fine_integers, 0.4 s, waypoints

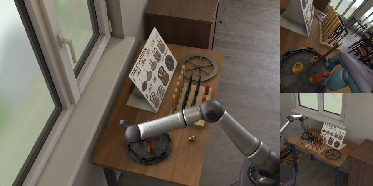R 611 -58 117, 0 -2 -100, -46 -89 2, 14, tips 15 32 125, 25 60 126, 6 61 125, -11 43 56, -22 42 51. Base. Camera 315 852 1631, 22 -60 -77, -96 -28 -5
61128,-5841,11673,30331,-7404,73,1360,1456,3175,12456,2472,5953,12574,586,6118,12496,-1056,4252,5584,-2206,4224,5098,0,0,0

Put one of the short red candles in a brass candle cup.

61109,-5801,11593,30344,-7397,71,2604,1480,2389,12480,2552,6872,12611,588,6940,12525,-1032,4256,5588,-2134,4140,5180,-9,7,0
